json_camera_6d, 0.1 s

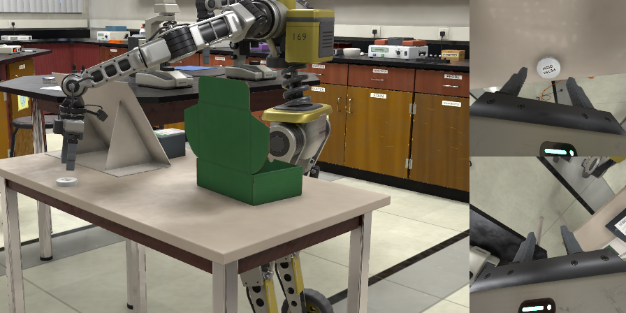R -108 -360 2407, -1 98 22, 12 22 -97, 50. L -448 16 1724, -13 98 16, 38 20 -90, 79. Base. Camera 454, 1 -98 -22
{"right": {"position": [-0.108, -0.360, 2.407], "rotation": [0.993, -0.017, 0.120, 0.121, 0.218, -0.968], "gripper": 0.050}, "left": {"position": [-0.448, 0.016, 1.724], "rotation": [0.915, 0.058, 0.400, 0.382, 0.203, -0.902], "gripper": 0.079}, "base": [0.000, 0.000, 0.000]}

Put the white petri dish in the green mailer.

{"right": {"position": [-0.108, -0.360, 2.407], "rotation": [0.993, -0.017, 0.120, 0.121, 0.219, -0.968], "gripper": 0.050}, "left": {"position": [-0.448, 0.027, 1.723], "rotation": [0.914, 0.061, 0.401, 0.382, 0.202, -0.902], "gripper": 0.079}, "base": [0.000, 0.000, 0.000]}
